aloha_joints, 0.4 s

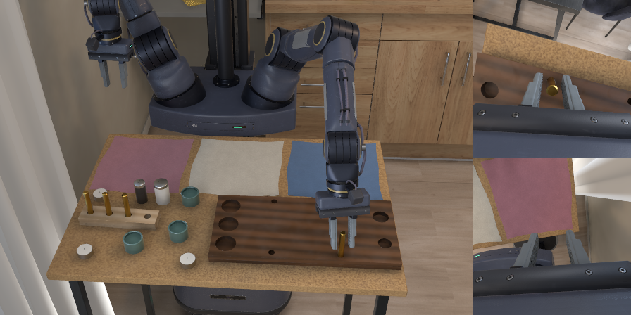R joints -15 -15 -7 121 -24 73 20, 291 -264 237, 9 -1 -100, -10 -100 0, 40. L joints 11 54 3 55 -27 49 10, 696 340 71, 34 6 -94, 17 -99 0, 28. Torso joints 571. Base. Camera 1626 215 1026, -79 -9 -61, -9 100 -3
[0.195, 0.945, 0.044, 0.966, -0.478, 0.852, 0.182, 0.26, -0.260, -0.268, -0.121, 2.116, -0.414, 1.277, 0.342, 0.36, 0.571, 0.000, 0.000, 0.000]

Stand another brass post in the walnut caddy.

[0.185, 0.918, 0.048, 0.953, -0.471, 0.893, 0.174, 0.26, -0.260, -0.268, -0.121, 2.117, -0.414, 1.277, 0.341, 0.36, 0.571, 0.000, 0.000, 0.000]
